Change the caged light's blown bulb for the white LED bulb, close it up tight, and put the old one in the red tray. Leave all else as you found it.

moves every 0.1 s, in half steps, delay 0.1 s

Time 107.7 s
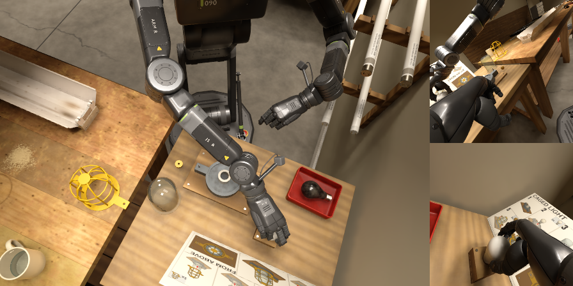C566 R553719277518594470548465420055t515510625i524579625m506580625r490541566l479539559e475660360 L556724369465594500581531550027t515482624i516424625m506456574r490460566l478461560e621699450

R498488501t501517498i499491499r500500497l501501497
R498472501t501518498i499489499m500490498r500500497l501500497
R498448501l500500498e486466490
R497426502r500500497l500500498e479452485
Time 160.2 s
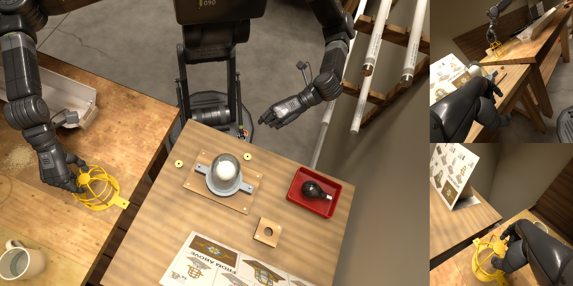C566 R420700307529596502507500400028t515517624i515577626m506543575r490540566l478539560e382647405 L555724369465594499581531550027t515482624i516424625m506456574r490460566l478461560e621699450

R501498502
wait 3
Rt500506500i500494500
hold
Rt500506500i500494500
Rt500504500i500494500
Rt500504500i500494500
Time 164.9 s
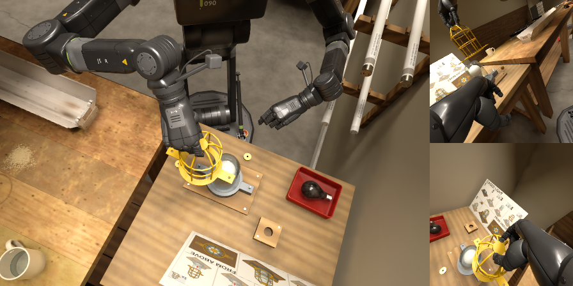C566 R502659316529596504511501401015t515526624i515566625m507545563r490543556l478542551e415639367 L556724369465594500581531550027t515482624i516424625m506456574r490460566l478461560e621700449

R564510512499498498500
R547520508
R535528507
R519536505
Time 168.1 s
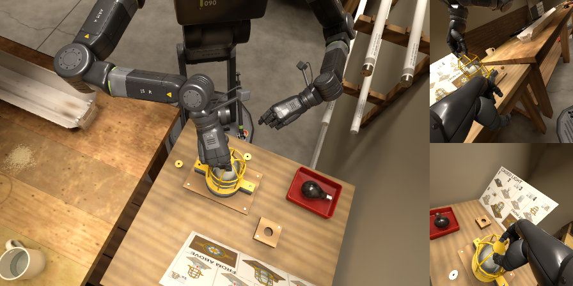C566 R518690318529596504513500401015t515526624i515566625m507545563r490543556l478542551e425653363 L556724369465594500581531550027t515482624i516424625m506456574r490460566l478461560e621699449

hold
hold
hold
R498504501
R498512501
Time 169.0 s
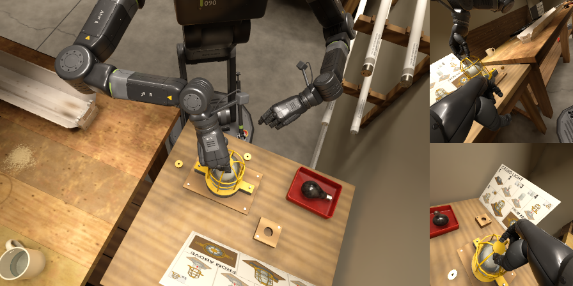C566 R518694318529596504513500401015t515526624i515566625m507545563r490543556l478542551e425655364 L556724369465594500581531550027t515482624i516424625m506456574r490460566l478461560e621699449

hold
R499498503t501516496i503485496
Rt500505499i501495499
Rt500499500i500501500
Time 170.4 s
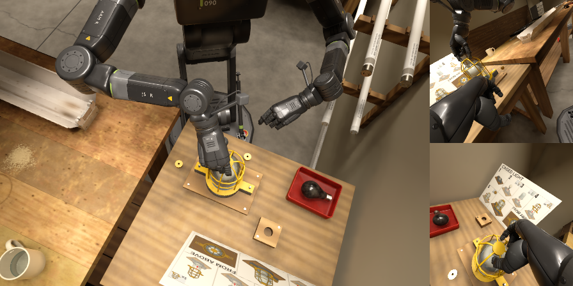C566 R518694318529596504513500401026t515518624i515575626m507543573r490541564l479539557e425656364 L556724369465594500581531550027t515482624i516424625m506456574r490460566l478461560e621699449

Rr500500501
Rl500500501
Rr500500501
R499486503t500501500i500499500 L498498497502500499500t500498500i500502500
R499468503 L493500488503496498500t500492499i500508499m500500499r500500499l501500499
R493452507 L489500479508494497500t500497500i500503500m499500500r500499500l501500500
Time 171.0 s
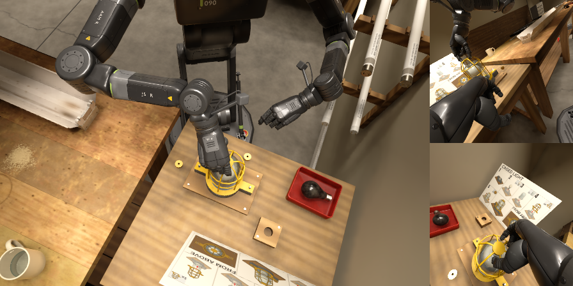C566 R518694318529596504513500401026t515519624i515575626m507544574r490540566l479539560e425656364 L556724369465594500581530551027t515482624i516425625m506456574r490460566l478461560e621699449

R476448515e479468504 L488500477510492496500t500501500i500499500m500500501r500500501
R452458530 L488498477510492496500m500500501r500500501
R428476547 L487500475508492495500
R410496560 L485500472510492496500
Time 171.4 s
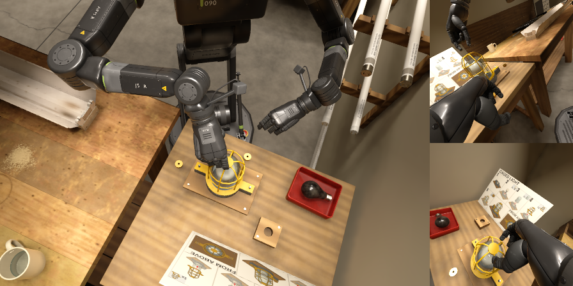C566 R514685321529596504513500401025t515519624i515575626m507544574r490540566l479539560e421651364 L554725364467594504579526556023t515480624i516427625m506457574r490460566l479461560e619700444

R401506561500502500500 L484500467510490496500
R406520554500510500500 L483502468511490495500
R415536541501522497500 L484502467511490495500
R433552528501532497500 L486502466511490495500
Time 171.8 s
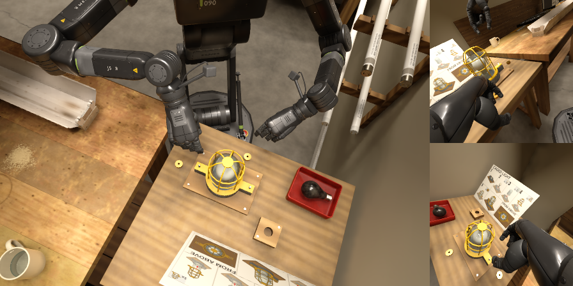C566 R496686332529596502510499401025t515519624i515575626m507544574r490540566l479539560e403651376 L551725358469595508576519562024t515481624i516426625m506457574r490460566l479461560e616701436

R451560512501536497500 L488502465510490494500
R464564503501538497500e491520515 L486502466510490494500
R472568496501538497500 L486500466511490495500
R476576499501536497500 L487502468511490495500
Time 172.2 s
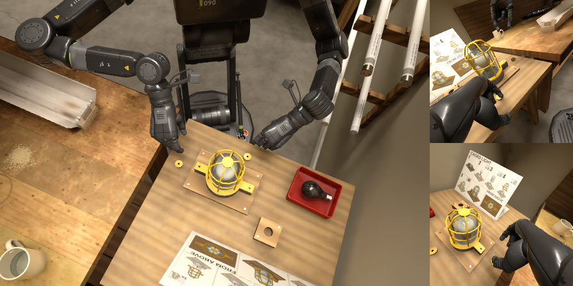C566 R485697334532595496487500401025t515519624i515575626m507544574r490540566l479539560e397655383 L548726352472595514572512568024t515481624i516426625m506457574r490460566l479461560e612701428

R479584504499534498500 L488500470510490496500
R483588511499528498500 L489500474508492497500
R487590517499520498500 L489500479508494497500
R494578520499510498500 L491500482505494497500
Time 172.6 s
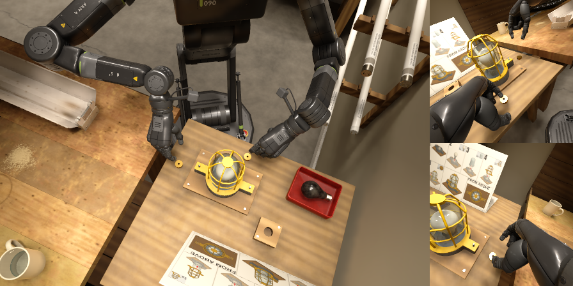C566 R481713334531594488465500406025t515519624i515575626m507544574r490540566l479539560e398662385 L546727345473594519568505573024t515481624i516426625m506457574r490460566l479461560e608700421

R495562519e504524510 L493500481505494497500
R500538514 L495498484505494497500
R500516507
hold
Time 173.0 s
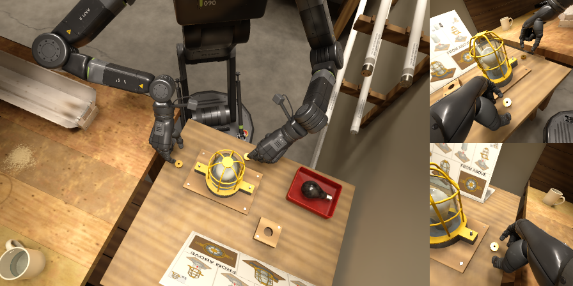C566 R480727337532594487461500408025t515519624i515575626m507544574r490540566l479539560e399668387 L544727341474594522565500576024t515481624i516426625m506457574r490460566l479461560e605699417

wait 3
R501498502
R503498501 L502498503
hold
hold
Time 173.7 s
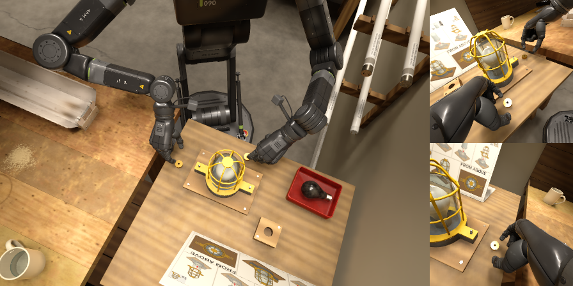C566 R480727337532594487461500408025t515519624i515575626m507544574r490540566l479539560e399668387 L544727341474594522565500576024t515481624i516426625m506457574r490460566l479461560e605699416

L501498502
hold
R501500502 L500500500500502500500
R502512492 L491510496498516501500
R502528480 L481524493498530501500
R501536476 L476534491500536500500
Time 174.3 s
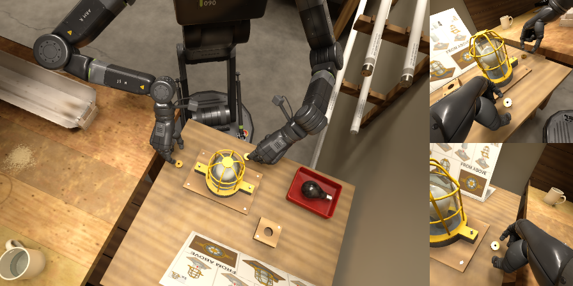C566 R480728337532594487461500408025t515519624i515575626m507544574r490540566l479539560e399669387 L544728341475594523567500574024t515481624i516426625m506457574r490460566l479461560e604699415

R502538480 L478536490500534500500
R503534489 L485534495500522500500
R502528496 L494530499500510500500
L499520503
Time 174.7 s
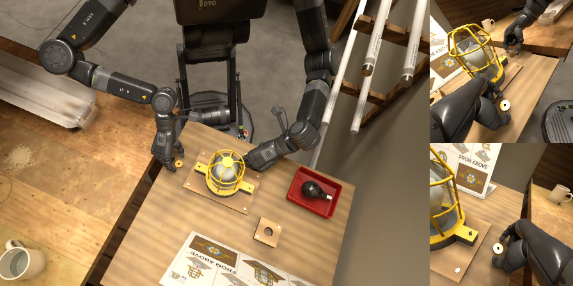C566 R480736332532594487461500408025t515519624i515575626m507544574r490540566l479539560e402672386 L540735339480594528582500558024t515481624i516426625m506457574r490460566l479461560e599698409

R500504504
hold
hold
hold
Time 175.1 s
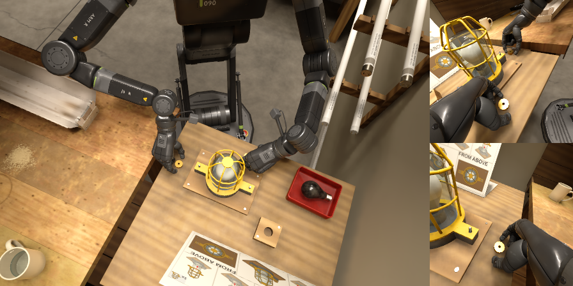C566 R480738333532594487461500408025t515519624i515575626m507544574r490540566l479539560e402673386 L540738339481594528582500557024t515481624i516426625m506457574r490460566l479461560e598698409

Rt500505500i500494500 Lt500495500i500504500
hold
Rt500505500i500494500 Lt500495500i500504500
Rt500504500i500494500 Lt500496500i500504500
Rt500504500i500494500 Li500504500
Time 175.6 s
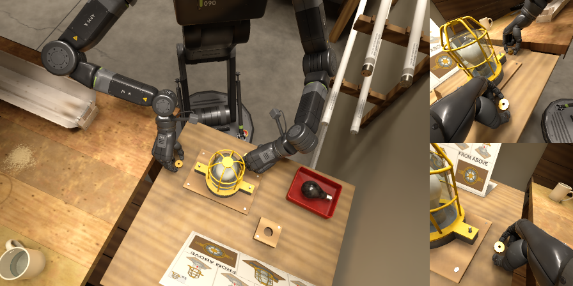C566 R480738333532594487461500408017t515524624i515568626m507544574r490540566l479539560e402673386 L539738339480594528582500557017t515475624i516430625m506457574r490460566l479461560e598698409

Rt500504500i500494500 Lt499497500i499504500
Rt500505500i500494500 Lt500497500i500504500
Rt501503499i501495498 Lt500496500i500505500
Rt501509497i502490496m500500498r500500498l500500498 Lt500499500i500502500
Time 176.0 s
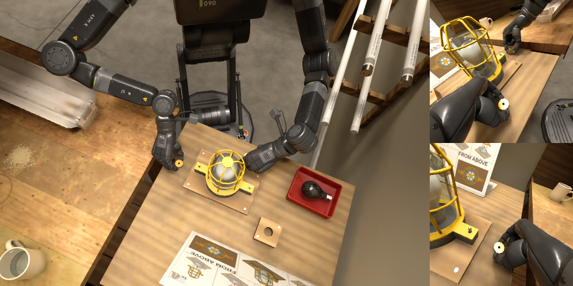C566 R480738333532594487461500408012t515527625i515564626m507544574r490540566l479539560e402673386 L540738339480594528582500557012t515473624i515434626m506457574r490460566l479461560e598698409

R501498502t502515495i503485494m500500497r500500497l501500497 Lt501494499i501507498m500500499r500500499l500500499
Rt501517495m500500497r500500497 Lt501488497i502512496m500500497r500500497l500500497
Rm500500497r500500497l501501497 Lt501484495i502515495
R501492502m500500497r500500497 L502490503m500500497r500500497l501500497
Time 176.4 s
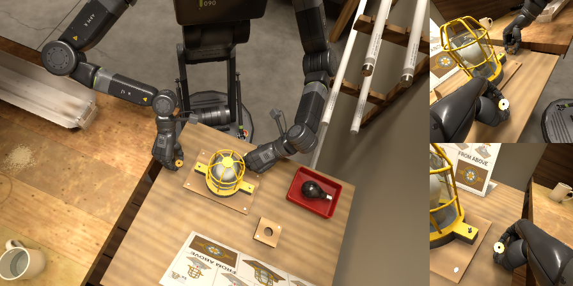C566 R480738333532594487461500408011t515528624i516562625m507544571r490540563l479539557e402673386 L540738339481594528582500557011t515472624i516436625m506456572r490460564l479461558e598698409

R501484502m500500497r500500497l500500498 L502474503t501484495i501515495m500500497r500500497l501499497
R501474502t502515496m500500497r500500497l500500498 L501450502m500500497r500500497
R501466502e497480492 L500426500i502515496m500500497r500500497l500500498
R501458502m500500497r500501497l500501498 L501416494500494500500m500500497r500500497l500500498
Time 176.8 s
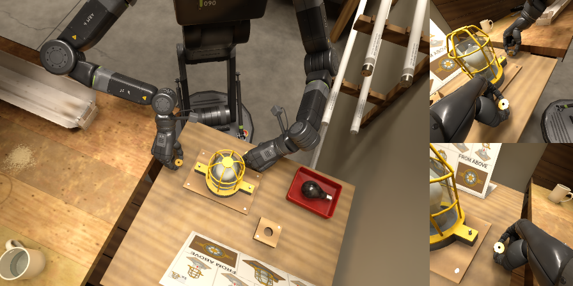C566 R480735332532594487461500408011t515528624i516562625m507544567r490540559l479540554e402672386 L540732339480594528582500557010t515471624i515437625m506456569r490460561l479460554e599697409

R501454502 L502420480500482500500
R506450501m500500497l500501498 L502442468500472500500t501485496m500500497r500499498l500499498
R512446500500496500500m500501498r500501499 L501466460498464501500
R521448496500490500500 L500488455500460500500i503516495m500500497r500499498l500499499
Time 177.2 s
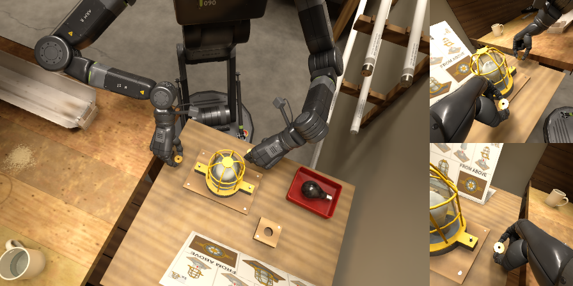C566 R481726332532594487461500408011t515528624i516562625m507544564r490541557l478541552e401668385 L540718335477594525574500567010t515471624i515436626m506456565r490460558l479460552e600693405

R528456492500486500500 L501496452500458500500
R537468491500482500500t503516496r499501499l500501500 L502498454500458500500
R544478487500480500500 L502498454498458501500m500499499r499498499l500499499
R549490488500478500500 L502498454498458501500
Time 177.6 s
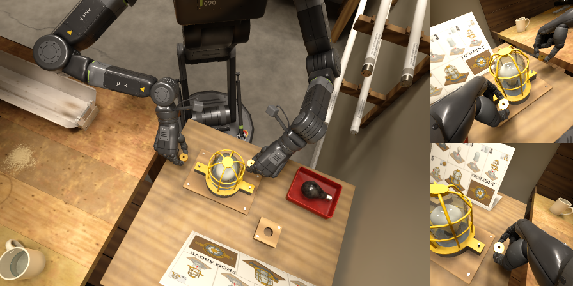C566 R487719331533594490470500405011t515528624i516562625m507545563r490542556l478542551e402666382 L539718325471594518552500585010t515471624i516436626m506456563r490459556l478459551e598694404

R548496487498478501500 L502498454499458498500
R543502490498480501500e522498479 L500498455499458498500
R532506492500484500500 L498498454499458498500
R523510495500488500500 L500508462498464501500
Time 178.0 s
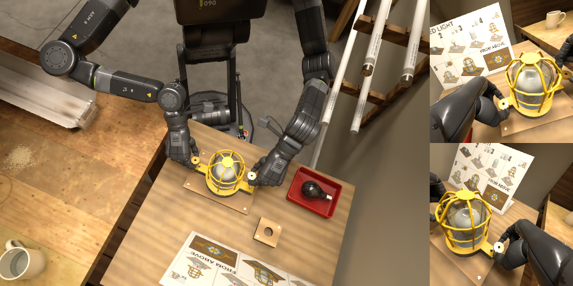C566 R495719328533594494484500401011t516528624i516563625m507545563r490542556l478542551e407666378 L539718315467594509526500597010t515471624i516436626m506455562r490457556l478458551e595694402

R513516499 L500518474498476501500
R507514500 L503522489500488500500
L501512497499496498500
L501502502
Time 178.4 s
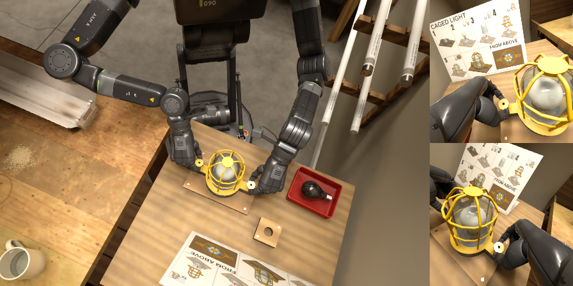C566 R498722327534594496488500401011t516528624i516563625m507545563r490542556l478542551e409667377 L539721310466594504511500599010t515471624i516436626m506455562r490457556l478458551e591695402

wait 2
R499498503 L502498503
R499500503 L503500505
R501504502 L503502505
R501506502 L502504503
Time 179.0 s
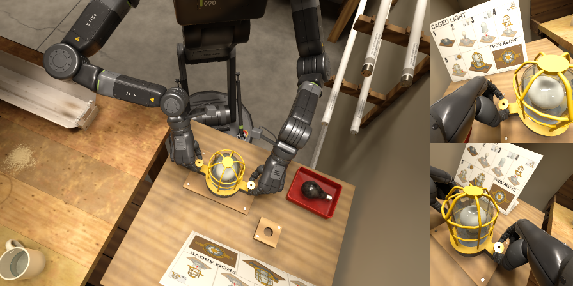C566 R498722327534594496488500401011t516528624i516563625m507545563r490542556l478542551e409667377 L539722310466594504511500599010t515471624i516436626m506455562r490457556l478458551e591695402

R501506502 L501504502
R501504502 L501504502
R501502502 L499502503
hold
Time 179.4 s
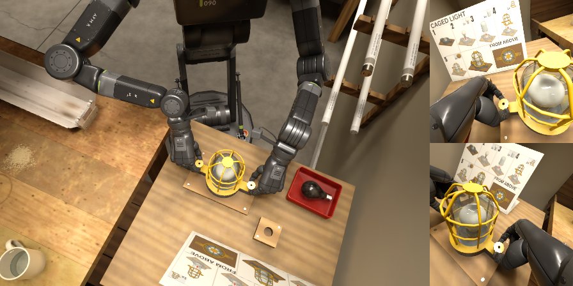C566 R498723327534594496488500401011t516528624i516563625m507545563r490542556l478542551e409668377 L539723310466594504511500599010t515471624i516436626m506455562r490457556l478458551e591696402

hold
hold
L501496502
L501492502
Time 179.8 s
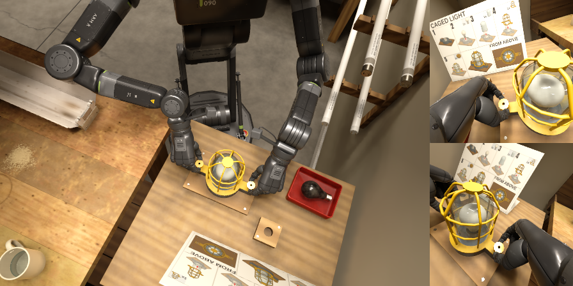C566 R498724327534594496488500401011t516528624i516563625m507545563r490542556l478542551e409668377 L539723310466594504511500599010t515471624i516436626m506455562r490457556l478458551e590696402

L501490502
L501488502
hold
hold
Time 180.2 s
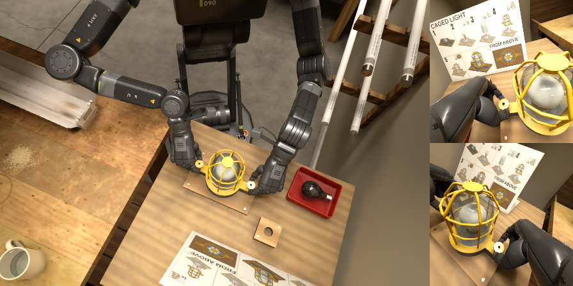C566 R498724327534594496488500401011t516528624i516563625m507545563r490542556l478542551e409668377 L539722310466594504511500599010t515471624i516436626m506455562r490457556l478458551e591695402

hold
L501500502
L501502502
L501504502
L501504502
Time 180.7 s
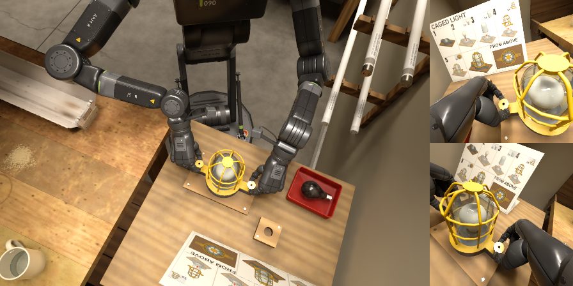C566 R498724327534594496488500401011t516528624i516563625m507545563r490542556l478542551e409668377 L539722310466594504511500599010t515471624i516436626m506455562r490457556l478458551e591695402

L501506502
hold
L502502503
hold
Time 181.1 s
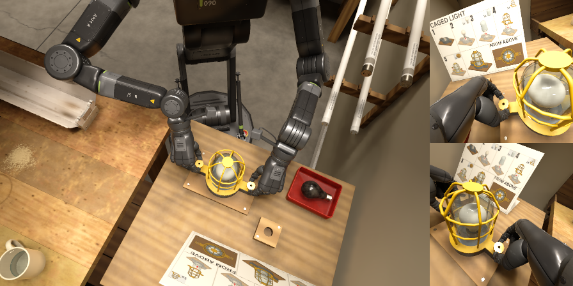C566 R498724327534594496488500401011t516528624i516563625m507545563r490542556l478542551e409668377 L539723310466594504511500599010t515471624i516436626m506455562r490457556l478458551e590696402

hold
hold
R501500502 L499502503
R501504502 L499506503
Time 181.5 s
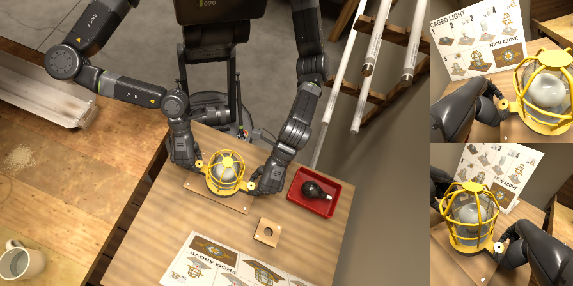C566 R498724327534594496488500401011t516528624i516563625m507545563r490542556l478542551e409668377 L539723310466594504511500599010t515471624i516436626m506455562r490457556l478458551e590696402

R502508503 L499508503
R502508503500502500500 L502506503500502500500
R500504504500514500500t500515496r500501500 L501504502500516500500
R500498504500530500500 L503500501500530500500
